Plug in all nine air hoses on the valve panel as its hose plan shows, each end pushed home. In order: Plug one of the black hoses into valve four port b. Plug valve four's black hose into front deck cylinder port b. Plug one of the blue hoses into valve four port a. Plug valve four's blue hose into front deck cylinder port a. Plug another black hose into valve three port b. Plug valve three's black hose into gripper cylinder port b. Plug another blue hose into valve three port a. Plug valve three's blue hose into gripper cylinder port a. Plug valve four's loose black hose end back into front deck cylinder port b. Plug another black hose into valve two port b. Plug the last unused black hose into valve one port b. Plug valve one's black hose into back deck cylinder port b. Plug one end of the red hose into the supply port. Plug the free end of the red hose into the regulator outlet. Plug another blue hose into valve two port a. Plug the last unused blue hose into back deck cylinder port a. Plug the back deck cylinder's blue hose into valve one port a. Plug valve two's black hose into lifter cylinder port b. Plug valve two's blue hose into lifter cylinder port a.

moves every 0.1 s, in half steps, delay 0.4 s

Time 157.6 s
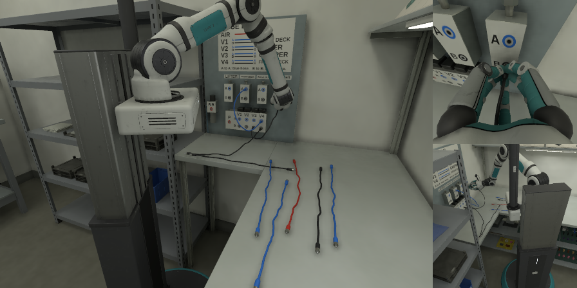C522 R585567567520529594556575465006t500490645i511496646m506510646r493509646l490498646e522467473

hold
hold
R504496511
R502496507
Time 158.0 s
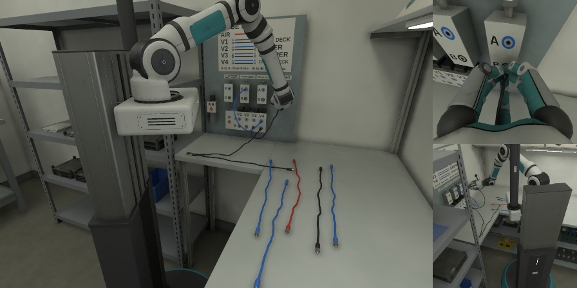C522 R585566568520529594556575465006t500490645i511496645m505510646r493509646l490498645e522468473

R499496502
R497496498
R497496498
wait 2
Rt500529474i459513457m475463455r526466456l540512457
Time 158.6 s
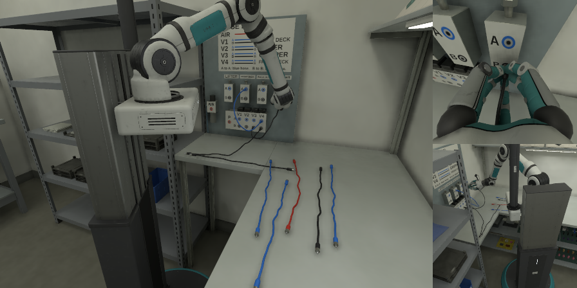C522 R585566568520529594556575465006t500490645i511496645m506510646r493509646l490498645e522467473

R497496500t500512489i478507481m487479479r514482480l521506481
Rt500490499i505498498m504503497r497505497l494497498
R498494499t500494502i503499501m503502500r499503501l496498501
R499488492t500493503i506499502m505505502r497507503l492498503
R500482483t500493503i509498503m507507503r495509504l489497504
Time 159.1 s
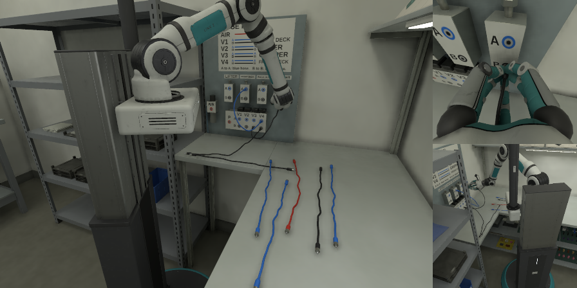C522 R585567568520529594556575465006t500490645i511496646m506510646r493508646l490497645e521467473

R503478480t500492501i510497501m507508501r493511501l490497501
R506478479t500490500i510497500m506509500r492513499l490497500
R504484485t500491500i509497500m505507500r494509499l492497500
R500492493i506498500r497503500l494498500
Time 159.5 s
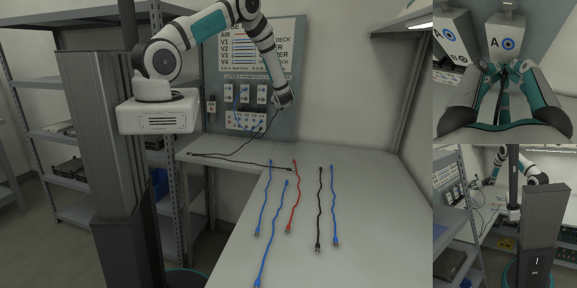C522 R585565566520529594556575465022t500481647i517494646m511515646r488516647l483494647e521465472

Rr500499500
hold
R498496496
hold
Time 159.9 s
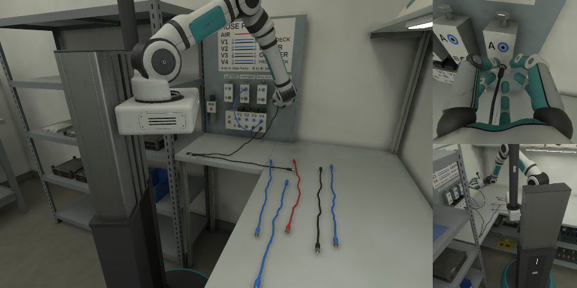C522 R586562564520529594556575465045t500470647i528491647m517524647r481527647l472491647e521463470

hold
hold
R498486483500502500500
R498474466499504502500
R493476442494504498500
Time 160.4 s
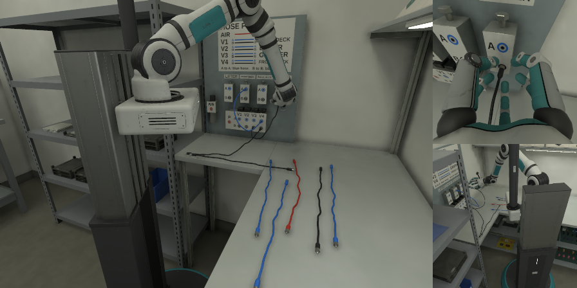C522 R586562563520529594556575465045t500469647i529491647m518524647r482525647l471491647e521463470

R486486428488504496500
R477508420482500491500
R469530417474494488500
R467544421472490487500
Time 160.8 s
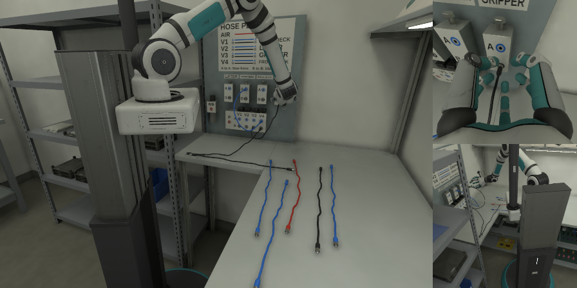C522 R586558556522531592555574462045t500469647i529491647m518524647r482525647l471491647e519457466

R466548422472490487500
R463552425471488489500
R463552425471486489500
R464552428471484489500
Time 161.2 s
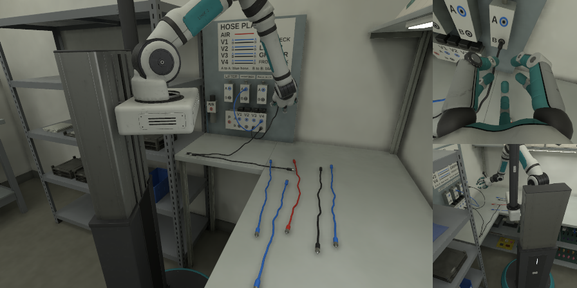C522 R581564539523544587563561452045t500469647i529491647m518524647r482525647l471491647e517450459

R464554428473484490500t500502500i498500500m499498500r501498500l502501500
R462554427474484491500t500502499i498500499m499498499r501498499l502501499
R463554425474482491500t500505498i493502497m496494497r504494497l507502497
R465554427474482491500t500502500i498501500m499499500r501498500l502501500
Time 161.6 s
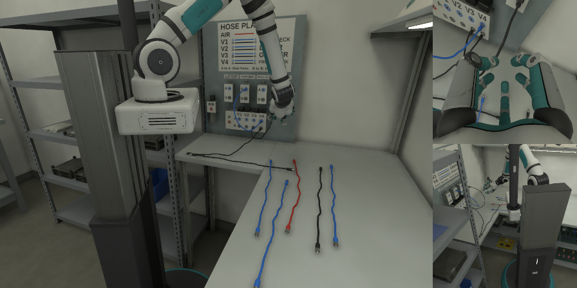C522 R573577522520560577573544448045t500469647i529491647m518524647r482525647l471491647e518448454

R465552429476482492500t500502499i498501499m498498499r502498499l503501499
R470544440481482496500t500504498i495502498m496496498r503496498l505502498
R476534452484486498500t500499501i501500501m501501501r499501501l499499501
R483524465490492497500t500501500i498501500m499498500r501498500l502500500
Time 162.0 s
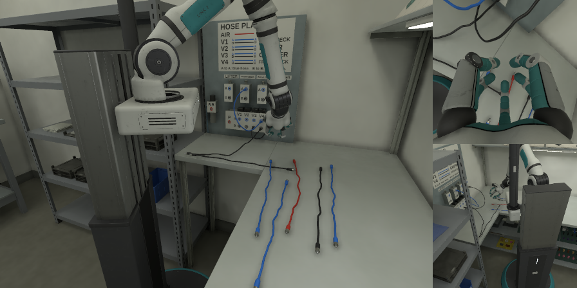C522 R566590505515573567583528451036t500473646i525492645m515521645r485521645l475492645e520449450

R487514478494494498500t500504499i495502498m497496498r503495498l505501498
R492508487496496499500t500499501i502499501m501502501r499502501l498499501
R495502494
hold
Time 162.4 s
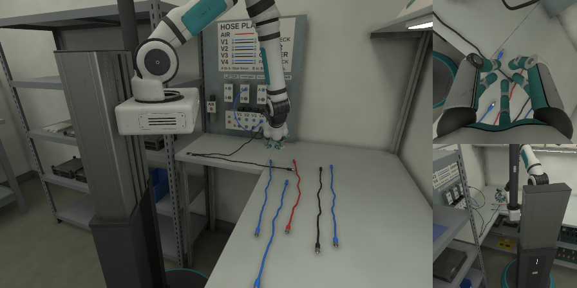C522 R561598494511580560588520457034t500474646i524492645m515520645r485520645l476492645e523452447

hold
hold
R501512508497500500500t500501500
R504528521t500504498i496502498m497496498r503496498l504502498
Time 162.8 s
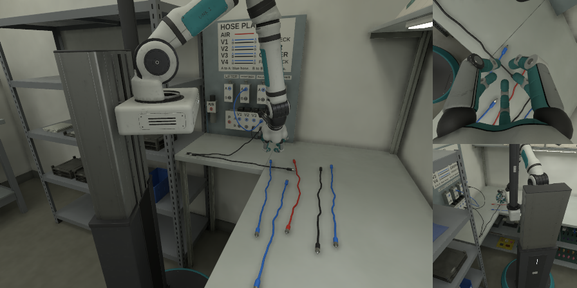C522 R560600493510581558589518459037t500473647i525492646m515521646r484521646l475492646e523452447

R507542535496500502500t500502500i499500500m500499500r500499500l501501500
R508552543494502501500t500501500m500499500r500499500
R509560549494502501500t500503499i496501499m498497499r502497499l504501499
R509564549494502501500t500500501i500500501m500500501r500500501l500500501
R507556540496504499500t500501500i499500500m499500500r501500500l501500500
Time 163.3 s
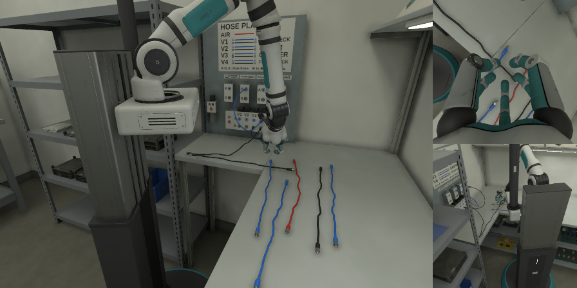C522 R560603495510582557589518459036t500474646i525492646m515521646r485521646l475492646e525455449

R504542528t500498501i501500501m501501501r500501501l499500501
R500530513
R499524504
R500516503
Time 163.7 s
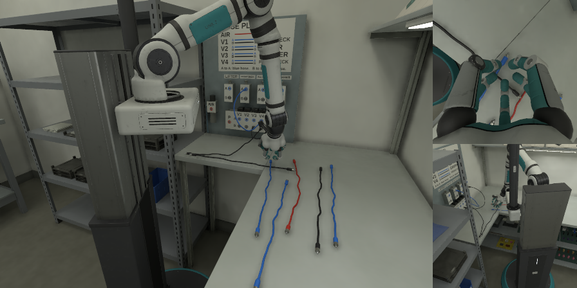C522 R563617506509584553588518457030t500477646i522492645m514519645r486519645l478493646e529466460

R499508502t500502500i499500500m499499500r501499500l502500500
R498504496t500502499i498501499m498498499r501498499l503501499
R499504494t500506498i493502497m495494497r504494497l507502497
R499504494t500503500i498501500m499498500r501498500l502501500
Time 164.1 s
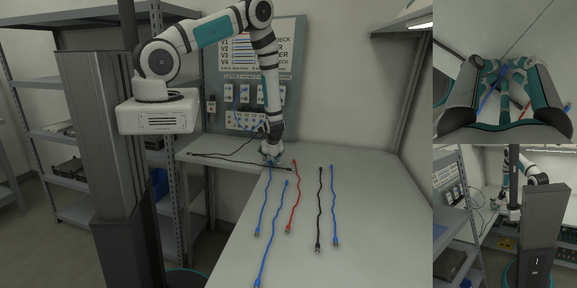C522 R563625510510585552588517455033t500475647i523492646m515520646r486520646l477493647e531475464

R499504494t500503501i496501501m498498501r502497501l502502501
R496504495t500503501i499500502m499499502
R496504495t500504500i497501501m498497501r501498501l501503501
Rt500505500i495502500m497496500r501497501l502504501
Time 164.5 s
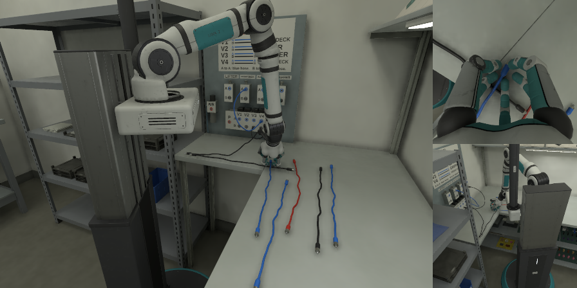C522 R563627510510585552588517455025t500479646i520493645m512516645r488517645l482493645e531476464

Rt500502500i497501500m498498500r500498501l500503501
Rt500503498i494502497m497495497r501496498l503504498
Rt500507497i490503495m494492495r504493496l508506496
Ri491503495r504493496l507506496
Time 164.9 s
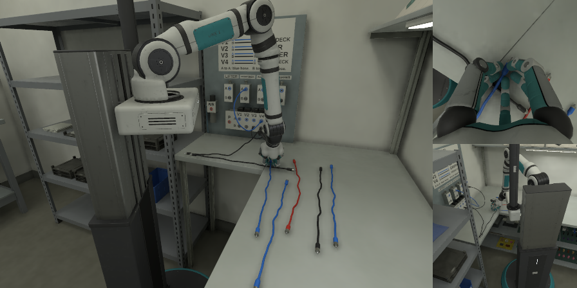C522 R563627509510585552588517455018t500483646i518494647m511515647r491514646l485492646e531476464

Rt500504499i495502497m497496498r503495497l505505497
Rt500502499i496502498
Rr503494497l505504497
hold
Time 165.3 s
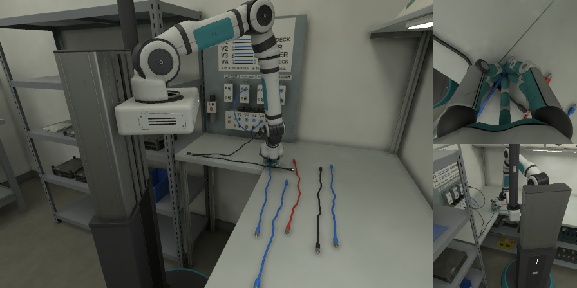C522 R563628509510585552588517455009t500488645i512496645m507509644r493512645l487493645e531476464

R498498496
R498494496
R498488496
R498478493
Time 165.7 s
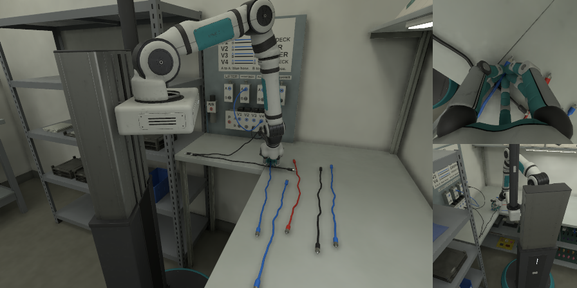C522 R563627509510585552588517455007t500489645i512496644m506508644r493512645l488494646e531476464

R496468489
R494456488t500498502i504499502m502503503r497501501l499502501
R495446486t500499501i501500501m502502502r499499500l500502500
R496446485t500502498i496501498m498498498r502495497l505504497
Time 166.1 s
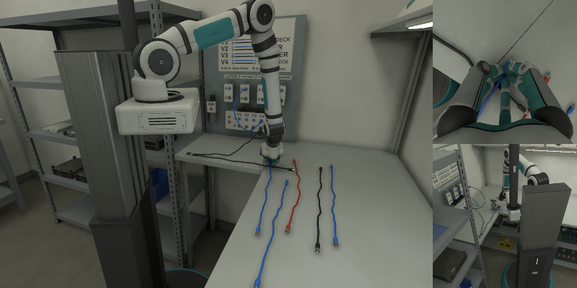C522 R563626509510585552588517455007t500488645i511496645m506508644r493512645l488494646e531475463

R495454486t500500501i500500501m500500501r499499500l501502500
R496468492t500500501i501500500m500500501r499499500l501502499
R498482496t500503499i497501498m498497498r502495498l505503497
Rt500499500i500500501m501500500r499498500l501502500
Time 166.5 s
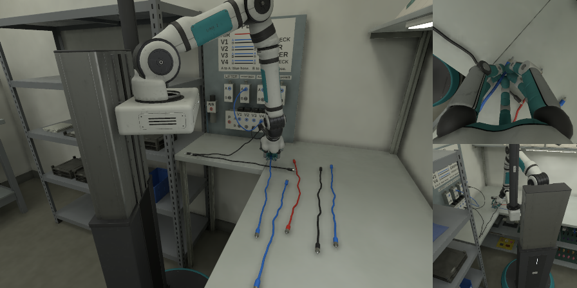C522 R563616506511585552588516455011t500487646i513496646m507510646r492513646l486494647e527464460

Rt500499500i499500501r500497500l501502500
Ri500500501m501501501
Rr501496500l502503499
Rr501496500
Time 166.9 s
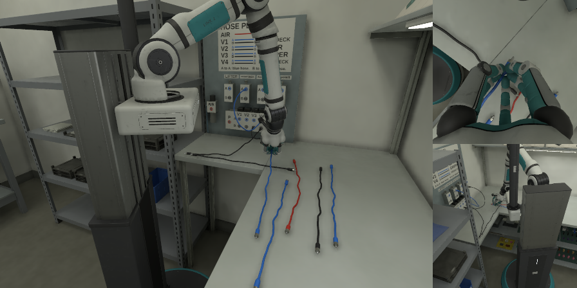C522 R562610505511585552588517455009t500488646i512496645m507509645r493513646l487494646e526461458

Rr501495499l503504499
hold
Rr501495498l503505498
hold
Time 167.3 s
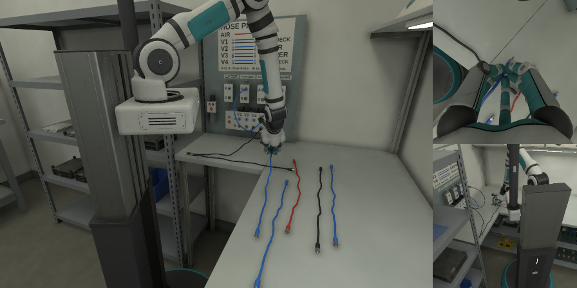C522 R562610505510585552588517455011t500487646i513496647m508510646r492513647l486494647e526461458

Rl503506498
hold
Rr500494497l503507497
hold
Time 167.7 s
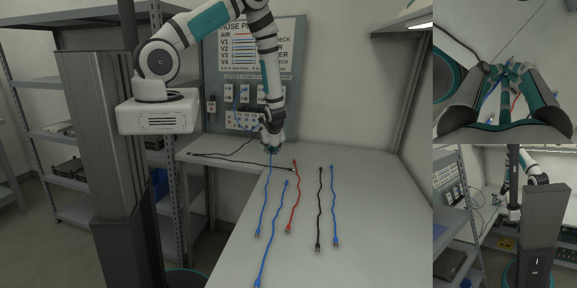C522 R562610505510585552588517455010t500487646i513496647m508510646r493512648l487494648e526461458

R498492499498500499500l504507497
R503484500r500493497
R503486500500500497500l504508497
hold
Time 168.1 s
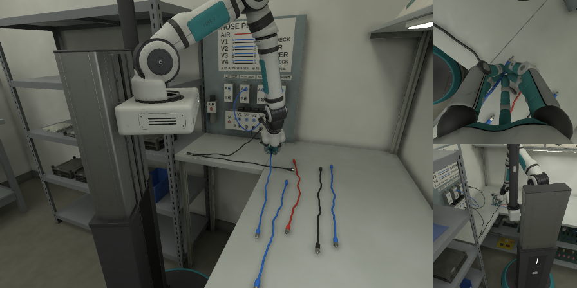C522 R562610505510585552588517455010t500487646i513496647m508510646r493512647l487494647e526461458

Rr500492496l504508496
hold
R498494499l504508496
R506476502498500496500r500491496l504509496
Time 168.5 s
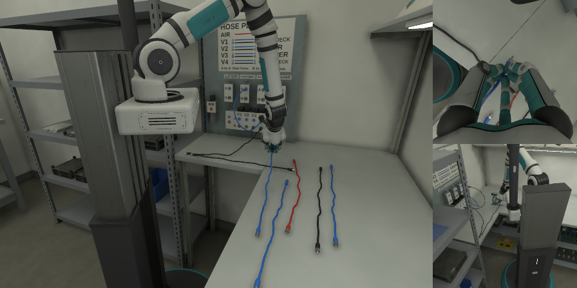C522 R563608505512585552588515455010t500487646i513496647m508510646r493512647l487495647e525459458

R514456505498500493500
R521434508498502489500
R528418513496502485500
R534406515495502484500i499501500r500490496
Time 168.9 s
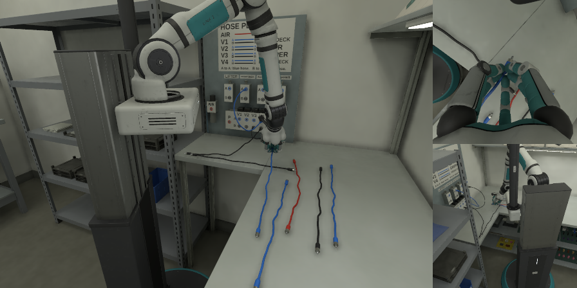C522 R563608505512585551588515455010t500487646i513496647m508510646r493512647l487495647e524457458

R535400516496504482500l505509496
R535400516497506480500
R534400515497506480500r500489496l505510496
R536398515499506482500
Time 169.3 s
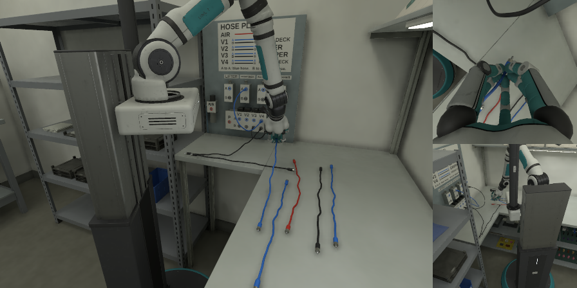C522 R568595508519585550589507454010t500487646i513496647m508510646r493512647l487495647e517449457

R536398515499506482500
R535400516500508480500r500489496
R535400516501508478500r500488496
R534398515500508480500l505511496
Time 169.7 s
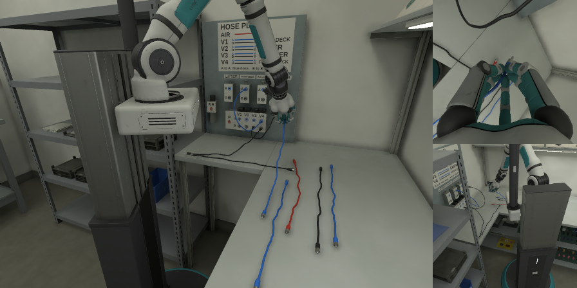C522 R577573512533582547587493451010t500487646i512496647m508510646r493512647l487495647e505437454

R526398519502510481500
R505400524500510480500i499500499r500489495
R478414526496510482500l506511495
R438454526491506488500r500488494
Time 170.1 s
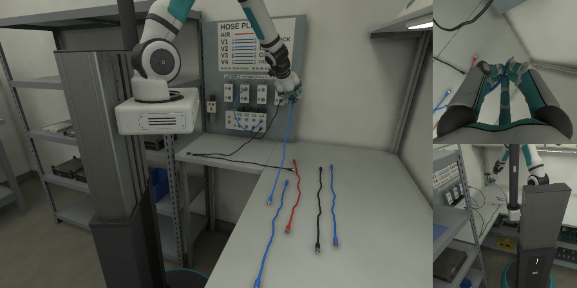C522 R587548516549575544581479446010t500487646i512496647m508510646r492511647l487495647e493429449

R408496524489500494500l506512495
R400524518488496499500i500500501
R400538513486494502500i500500501
R400544510486494502500i499500500
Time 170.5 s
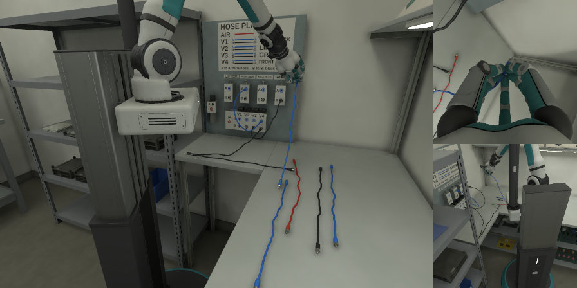C522 R586528522562568539573467440010t500487646i512496647m508510646r492511647l487495647e481424447

R401546509486492502500i499500499
R403546510486488502500r499488494
R403546510486488499500
R401546509486486499500l506512494
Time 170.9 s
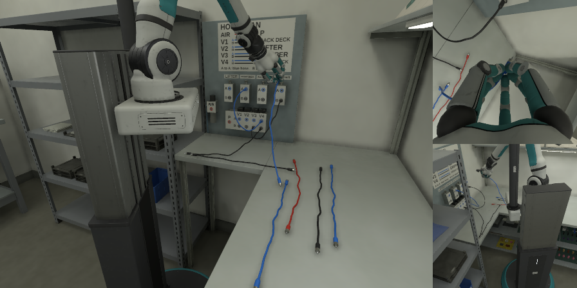C522 R564534526562571534575461446010t500487646i513496647m508510646r493511647l488495647e474422447

R400546510486484499500r500487493
R403546510485484496500
R404546511485482494500
R405548514485480494500r499486494
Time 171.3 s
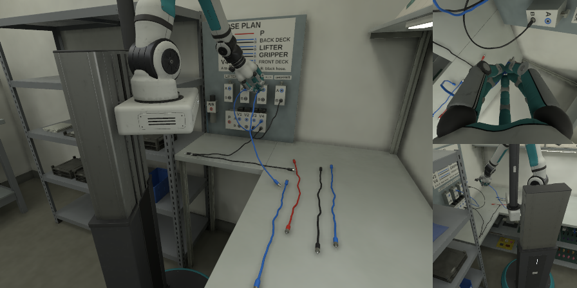C522 R542545528559574531578455457010t500487646i512496647m508510646r492512647l488496647e470422450

R410554520486482492500
R428564534487484488500
R451570549489488484500l505512495
R490572560498498483500r499485493
